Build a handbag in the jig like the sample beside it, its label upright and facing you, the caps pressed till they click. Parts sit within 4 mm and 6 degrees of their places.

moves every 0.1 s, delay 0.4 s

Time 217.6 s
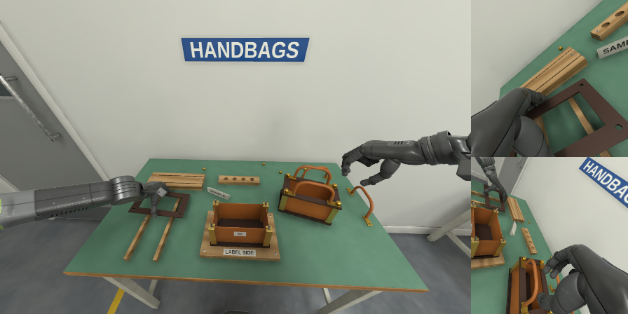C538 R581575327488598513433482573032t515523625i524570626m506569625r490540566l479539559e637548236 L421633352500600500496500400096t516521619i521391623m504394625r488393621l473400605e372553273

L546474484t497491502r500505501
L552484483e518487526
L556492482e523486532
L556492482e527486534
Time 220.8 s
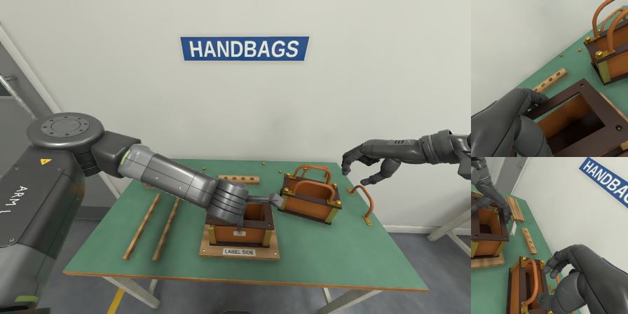C538 R581575327488598513433482573032t515523625i524570626m506569625r490540566l479539559e636548236 L503611326506600504495504400096t515522618i521392623m504394625r488394622l473400605e424540311

L498498500
hold
hold
hold
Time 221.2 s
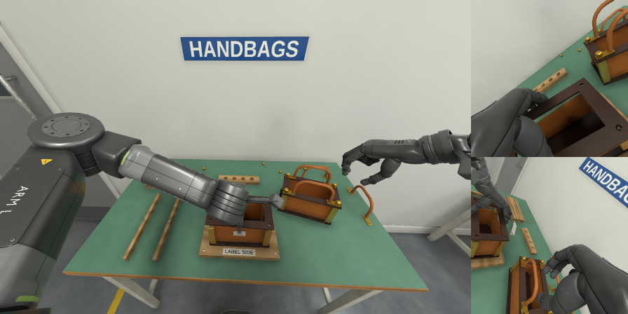C538 R581575327488598513434482573032t515523625i524570626m506569625r490540566l479539559e636548236 L503612326506600504495504400096t515522618i521392623m504394625r488394622l473400605e424540311

L499500499500500498500
L499500499500499497500
L498501499500499496500
L499501499500499496500
L499503499
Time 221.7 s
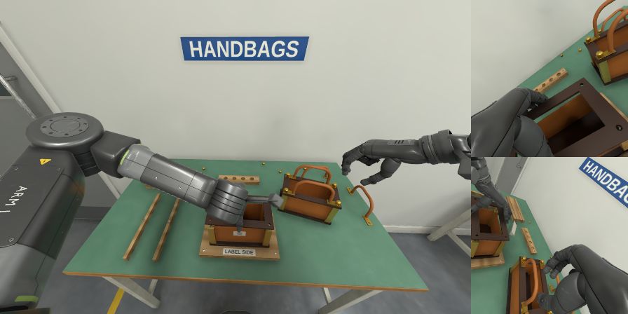C538 R581575327488598513434482573032t515523625i524570626m506569625r490540566l479539559e636548236 L503611326506600504495504400096t515522618i521392623m504394625r488394622l473400605e424540311

L499505499500500498500t499492502i500507502r500506502
L499506500
L499506500
L499503500
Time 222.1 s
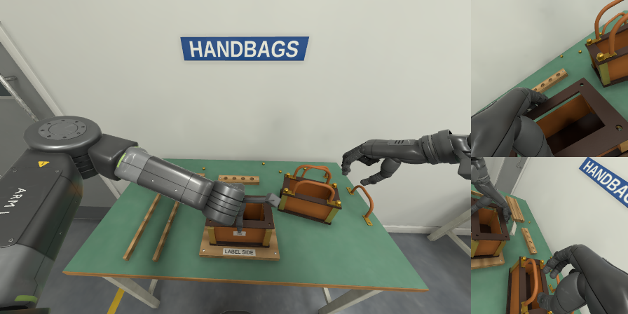C538 R581575327488598513434482573032t515523625i524570626m506569625r490540566l479539559e636548236 L503612326510599504496504400096t515522618i521392623m504394625r488394622l473400605e422541311

hold
hold
L499496499
L499492499m499505501r501505501
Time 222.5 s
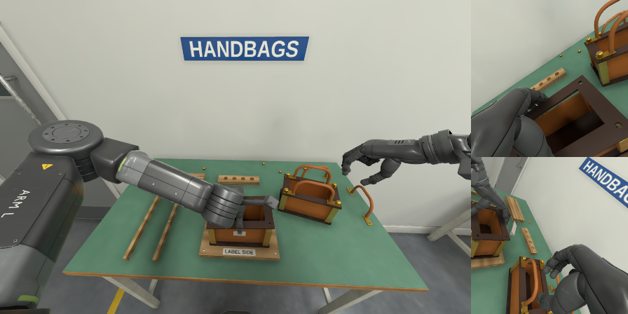C538 R581575327488598513434482573032t515523625i524570626m506569625r490540566l479539559e636548236 L503615326512599504496504400096t515521618i521392623m505394625r488394622l473400605e421544311

L499489500e501489499
L499489500e500491498
L499492499e501493499
hold
hold
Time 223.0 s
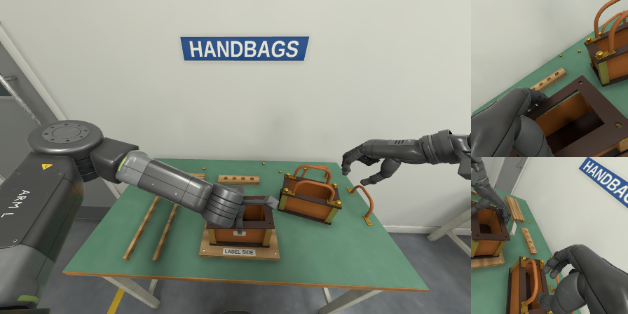C538 R581575327488598513434482573032t515523625i524570626m506569625r490540566l479539559e636548236 L503613326511599504496504400096t516521618i521392623m504394625r488394622l473400605e421542311

hold
hold
L499501499499501503500
L500503499499501505500
